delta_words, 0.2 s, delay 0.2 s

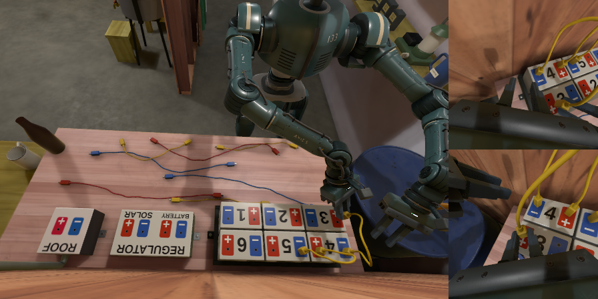R 402 616 139, 35 75 -55, -84 0 -54, 18. L 482 591 66, -33 77 -55, -86 0 52, 31. Base. Camera 836, 5 87 49, 100 -6 0

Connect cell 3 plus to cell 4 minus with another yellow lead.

R right 4 down 10 near 11 cw 3 close 17 L right 19 up 3 away 1 tipaway 0 B500500500
